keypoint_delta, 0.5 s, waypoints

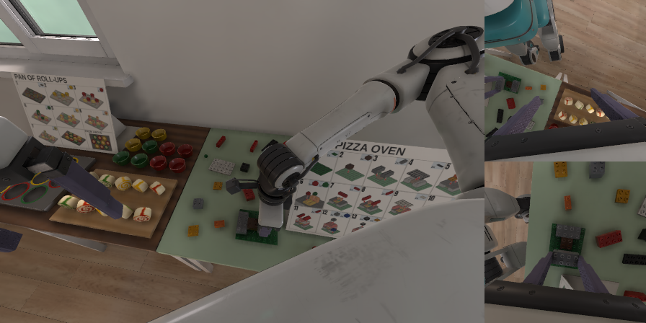R 65 477 174, 1 100 0, 14 0 99, 62. L -271 249 85, 0 100 0, -94 0 -34, 128. Base. Head -20 50. Camera 533, 0 77 64, 100 0 0

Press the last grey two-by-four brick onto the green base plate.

R500506498502500512498500488 L501501500 B500500500 E500500
